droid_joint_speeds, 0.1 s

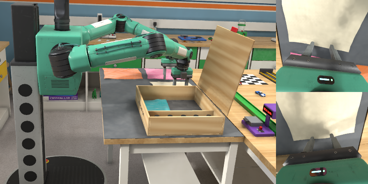R joints 103 1 -117 61 -62 69 -39, 694 59 39, 0 9 -100, 100 3 0, 55. L joints 106 40 -118 80 -71 71 -54, 689 284 38, 0 -9 -100, -100 -3 0, 55. Torso joints 465. Base. Camera 175 -1674 628, 15 93 -33, 99 -14 5

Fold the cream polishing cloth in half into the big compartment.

[-0.07, -0.01, -0.02, -0.01, -0.04, -0.06, 0.01, 0.50, -0.08, -0.02, 0.00, -0.03, -0.03, -0.06, -0.01, 0.50, 0.000, 0.000, 0.000, 0.00]
